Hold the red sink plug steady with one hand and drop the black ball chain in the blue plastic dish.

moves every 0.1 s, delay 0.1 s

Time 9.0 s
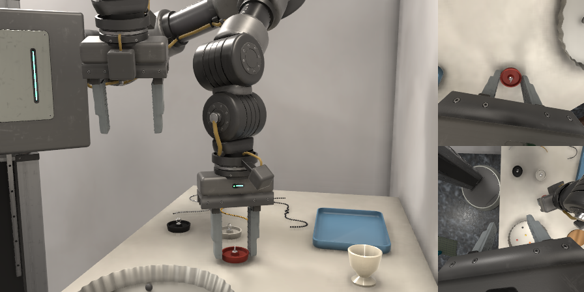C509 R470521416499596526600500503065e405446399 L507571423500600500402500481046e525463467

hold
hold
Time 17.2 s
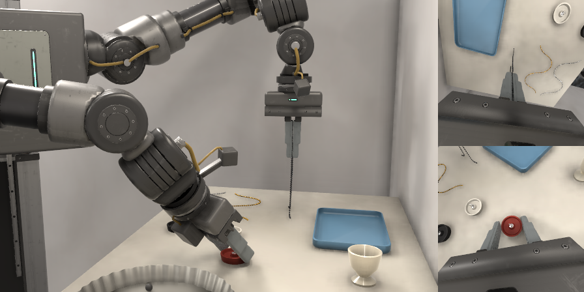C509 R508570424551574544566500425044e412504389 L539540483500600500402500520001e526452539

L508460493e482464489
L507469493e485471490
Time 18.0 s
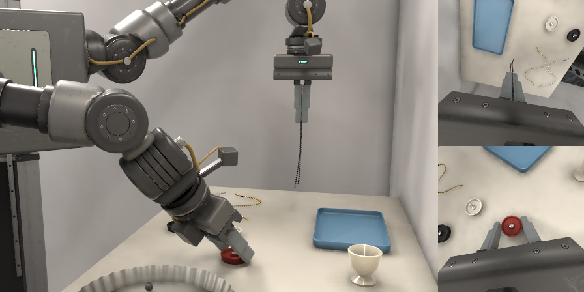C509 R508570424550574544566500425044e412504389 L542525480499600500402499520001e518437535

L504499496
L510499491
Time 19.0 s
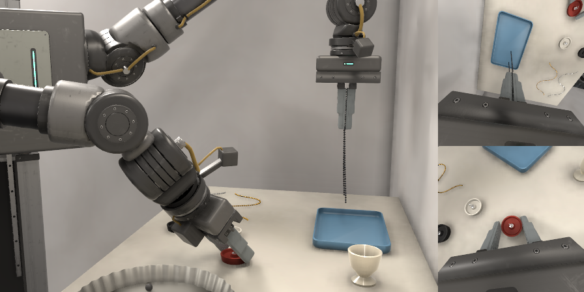C509 R508570424550574544566500424044e412504389 L561527463499600500402499520001e523438510

L506514494
L502522496
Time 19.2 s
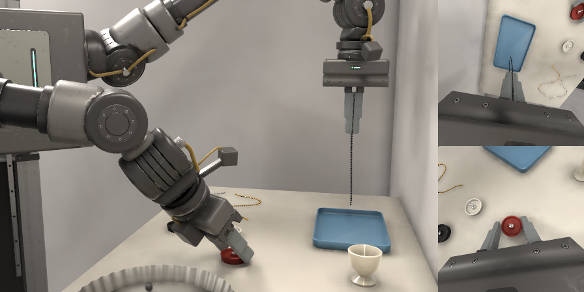C509 R508570424551574544566500425044e412504389 L563529461499600500402499520001e524439508

L499531496
L498537493
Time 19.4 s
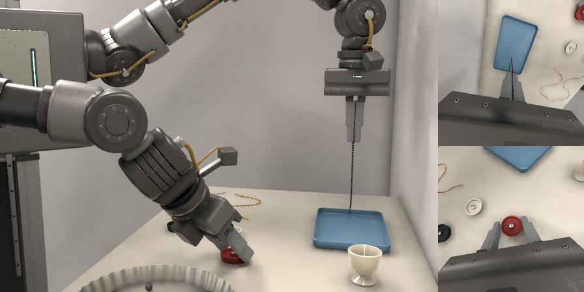C509 R508570424551574544566500424044e412504389 L563535460499600500402499520001e526442507

L497539491
L497539488
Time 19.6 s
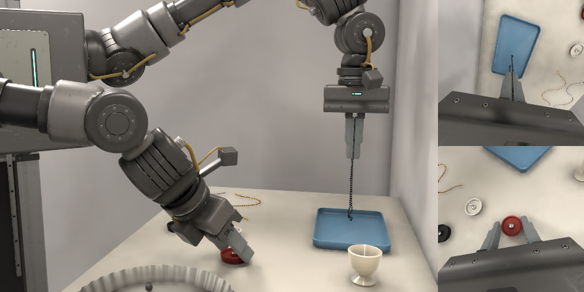C509 R508570424550574544566500424044e412504389 L562543459499600500402499520001e528446505

L496538487
L496538486499500499500
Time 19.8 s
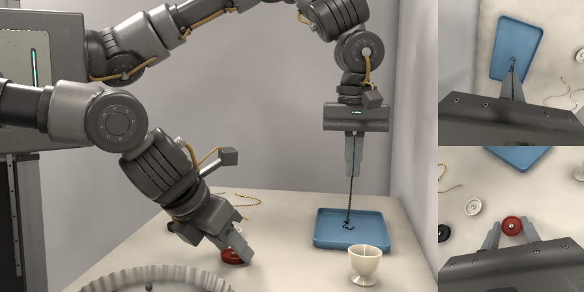C509 R508570424551574544566500424044e412504389 L561551456499600500402499520001e530450502

L496537485
L496535485
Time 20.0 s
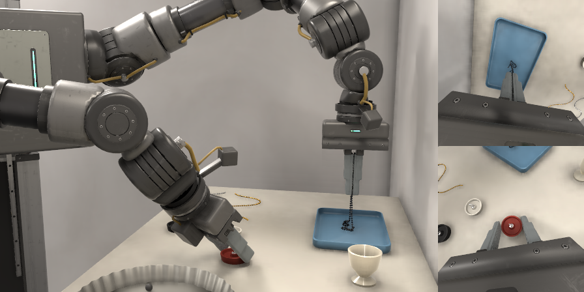C509 R508570424551574544566500424044e412504389 L561559453500600500402500520001e532455499

L496529487
L497522491
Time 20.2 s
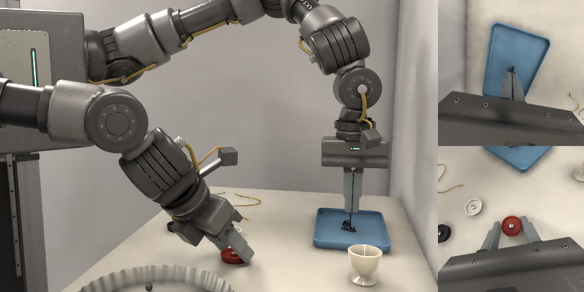C509 R508570424550574544566500424044e412504389 L560564451500600500402500520001e533457497

L498511495
hold
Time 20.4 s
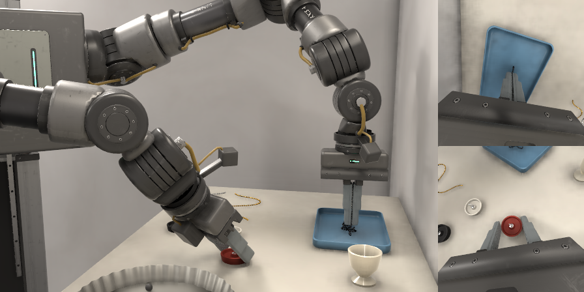C509 R508570424550574544566500425044e412504389 L560568449500600500402500520001e533460494

hold
hold
L500500500
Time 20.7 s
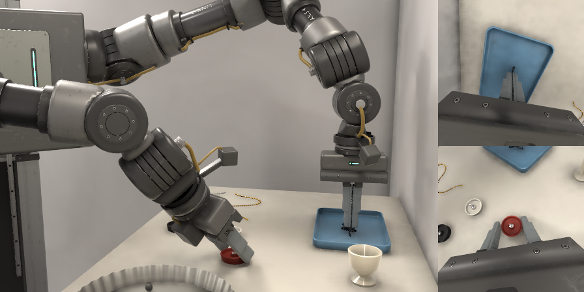C509 R508570424551574544566500425044e412504389 L560568449500600500402500520001e533460494

L500500500500500500525
hold
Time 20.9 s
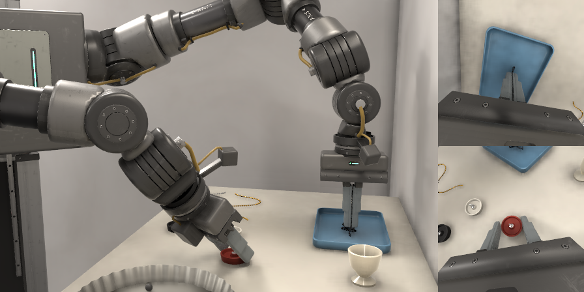C509 R508570424550574544566500425044e412504389 L560568449500600500402500520001e533460494

hold
hold
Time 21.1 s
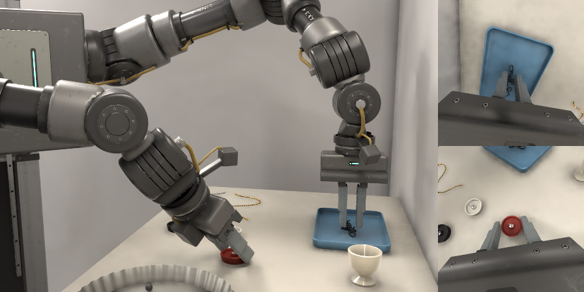C509 R508570424550574544566500425044e412504389 L560568449500600500402500520026e533460494

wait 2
L500496500
L500488500
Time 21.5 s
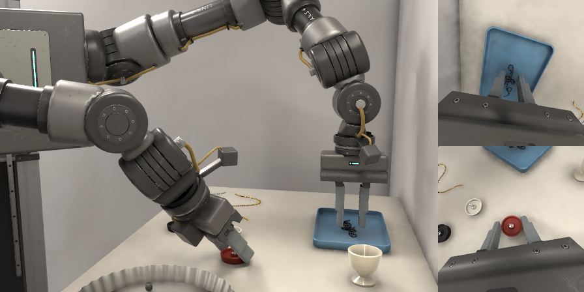C509 R508570424550574544566500425044e412504389 L560568449500600500402500520026e533460494

L497478499
L492469496
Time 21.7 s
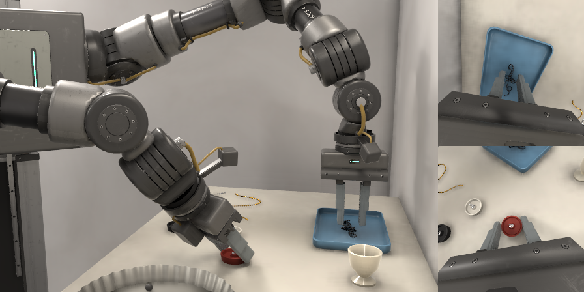C509 R508570424550574544566500425044e412504389 L560566449500600499402500520026e533459494

R499499500500500500520 L483469492
L474475488
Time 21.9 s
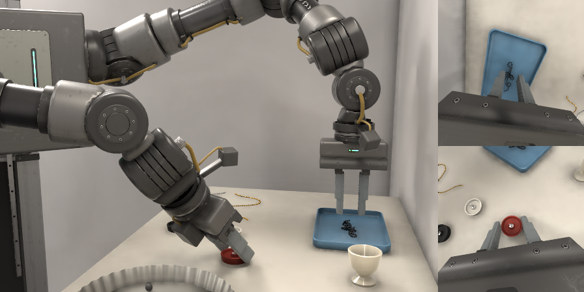C509 R508570424550574544566500425044e412504389 L558559448500600499402500520026e531454496

L467483485501501500508
R500500500 L465489483
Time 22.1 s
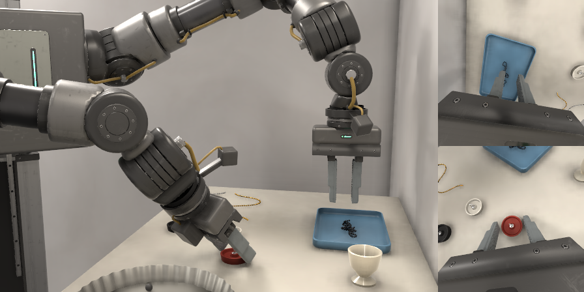C509 R508570424550574544566500425064e412504389 L552554446500600499402500520026e529450495

R499496499 L464493482500500500515
R496488497 L462496482500500501500
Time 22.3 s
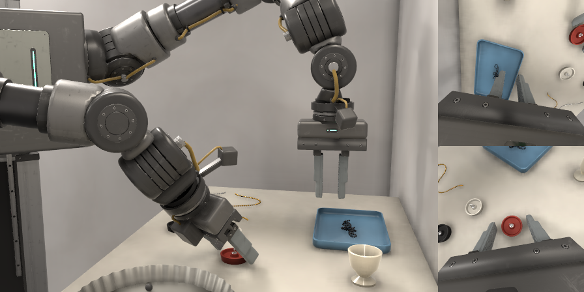C509 R508570424550574544566500425064e412504389 L545552442501600500402501521039e528448493

R491479492 L462498482500500501508
R483472486 L462500482
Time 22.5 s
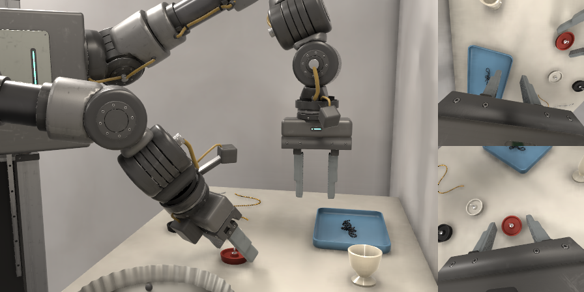C509 R507567424550574544566500425064e410501386 L538552438500600500402500521048e527447490

R475471478 L462502482500500500508e495501482
R467473472 L462504482e498506482
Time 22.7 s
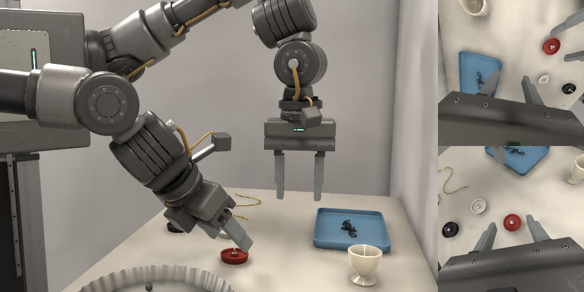C509 R504561420551574544565500424064e405498380 L530552435500600500402500520056e525447486

R464479469 L463506482500500500507e498507480
R464484469 L464507482
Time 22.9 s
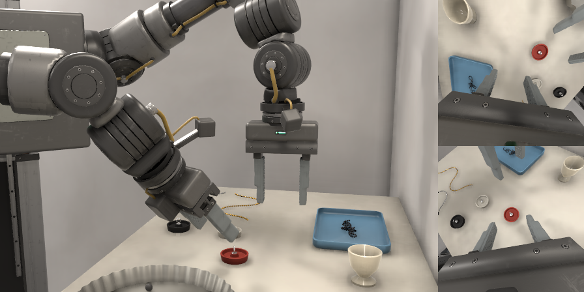C509 R497556415551574544565500424064e398495372 L523553431501600500402501520063e525448482

R468491474 L466509484
R475495479 L471510486500500501500
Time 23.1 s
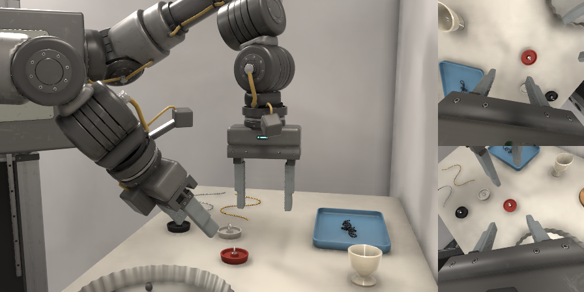C509 R490553409551574544565500424064e392494367 L516554428501600500402501520064e524449477

R485497487 L478510489e497509483
R493499494 L486509493e501511490
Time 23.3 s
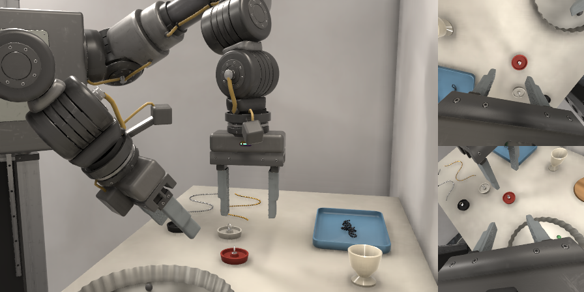C509 R486552405551574544565500424064e390494365 L511556425501600500402500520064e523449474

L492507497e502510494
L496503499e501505497
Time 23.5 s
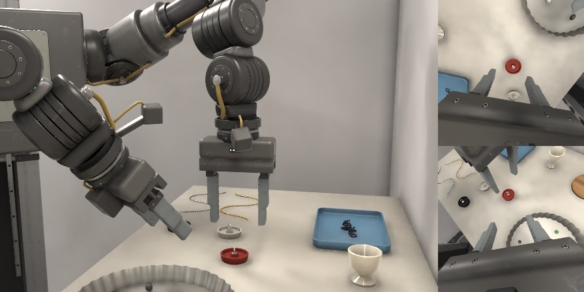C509 R485552404551574544566500424064e388494364 L508558424500600500402500520064e523452472

L498501499e501503499
hold
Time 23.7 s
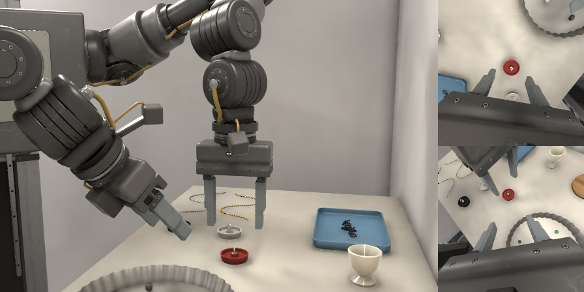C509 R485552404550574544566500425064e388494364 L507559423500600500402500520064e523453471

R500500500
hold
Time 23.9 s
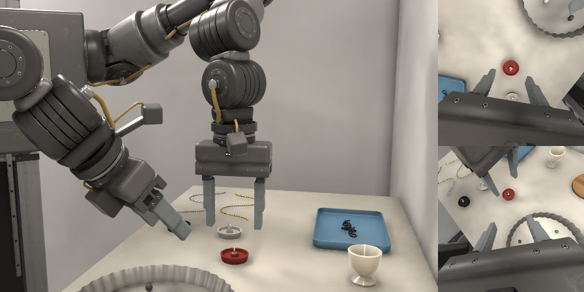C509 R485552404550574544566500425064e388494364 L507559423500600500402500520064e523453471

hold
L500504500
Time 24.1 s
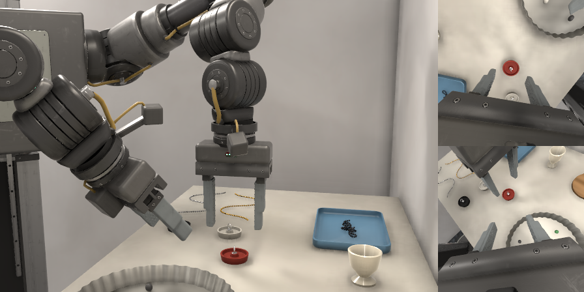C509 R485552404550574544566500425064e388494364 L507559423500600500402500520064e523453471

L500510500
L500517500
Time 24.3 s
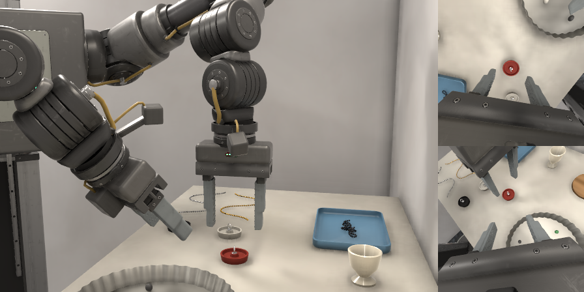C509 R485552404550574544566500425064e388494364 L507560423500600500402500520064e524454471

L500522500
L500521500e504517494
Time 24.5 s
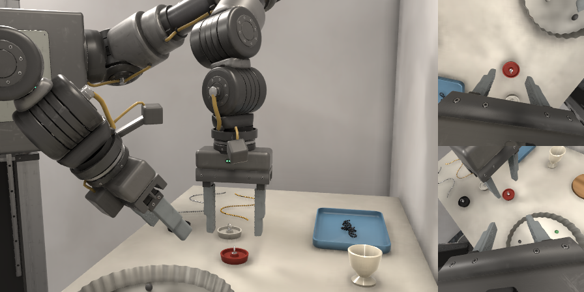C509 R485552404550574544566500425064e388494364 L507564423500600500402500520064e524457469

L500518500e504517495
L500513500
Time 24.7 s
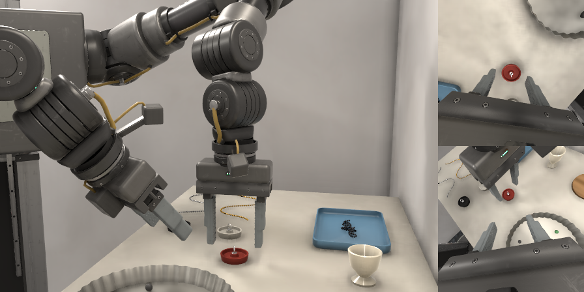C509 R485552404550574544566500425064e388494364 L507568423500600500402500520064e525460468

L500510500
hold
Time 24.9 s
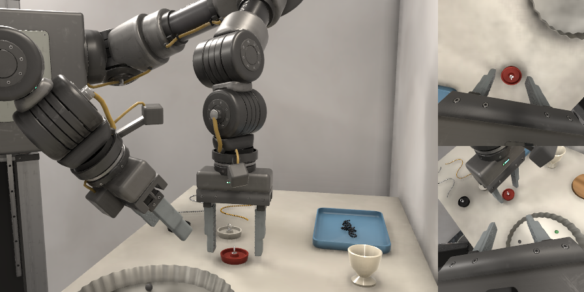C509 R485552404550574544566500425064e388494364 L507570423500600500402500520064e525462468

hold
hold
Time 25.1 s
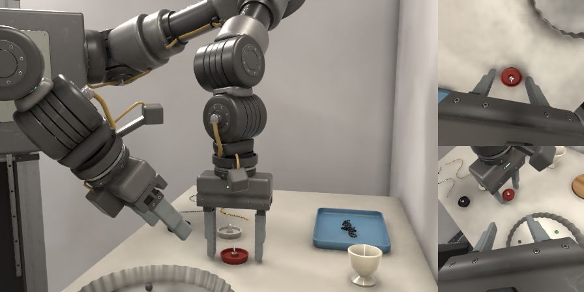C509 R485552404550574544566500425064e388494364 L507571423500600500402500520064e525462467

L500500500500500500476
hold
hold
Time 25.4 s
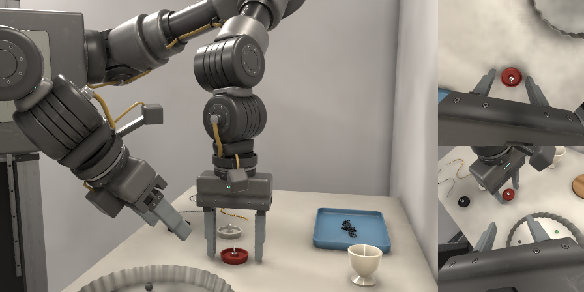C509 R485552404550574544566500425064e388494364 L507571423500600500402500520063e525462467

hold
hold
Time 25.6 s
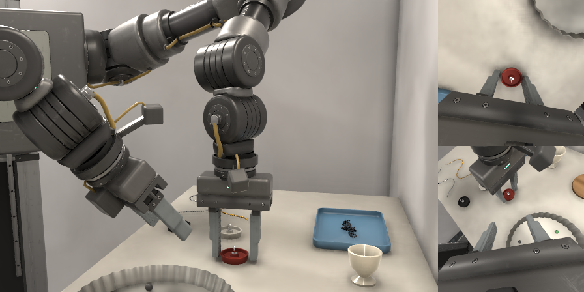C509 R485552404550574544566500425064e388494364 L507571423500600500402500520044e525462467

hold
L499496500
L499490500
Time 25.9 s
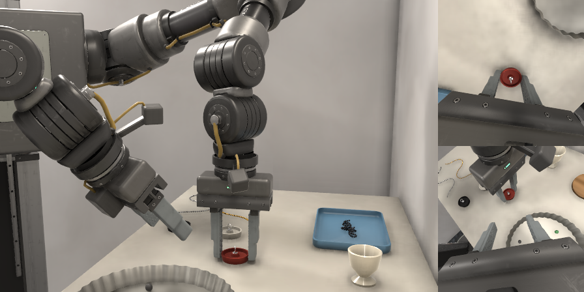C509 R485552404550574544566500425064e388494364 L507571423500600500402500520044e525462468

L500481500
L500473501
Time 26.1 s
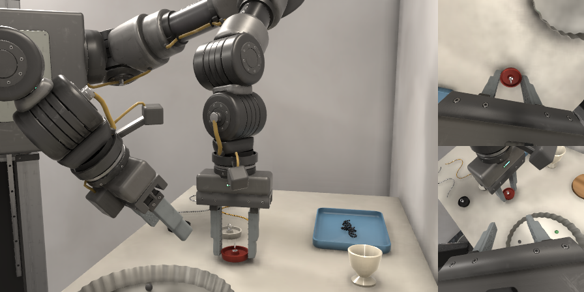C509 R485552404550574544566500425064e388494364 L507569423500600500402500520044e525460469

L500475500
L499486500
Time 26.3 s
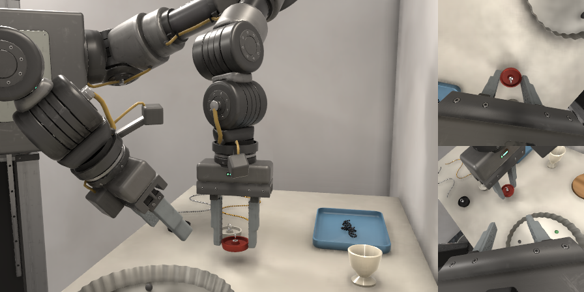C509 R485552404550574544566500425064e388494364 L507565423500600500402500520044e525458470

hold
L500500500
